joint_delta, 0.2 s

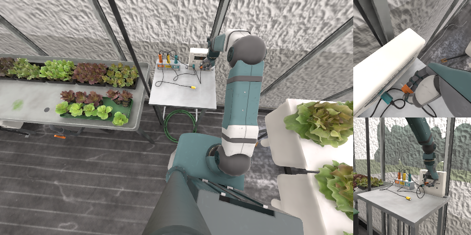R joints -13 52 77 40 91, 688 176 93, 3 62 -78, 28 -75 -59, 14, tips 16 32 124, 23 63 125, 7 59 124. Torso joints 697. Camera -5 187 773, 35 9 -93, 25 -97 0

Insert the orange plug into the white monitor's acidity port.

R500532472488504486t501516494i499492497m499492497
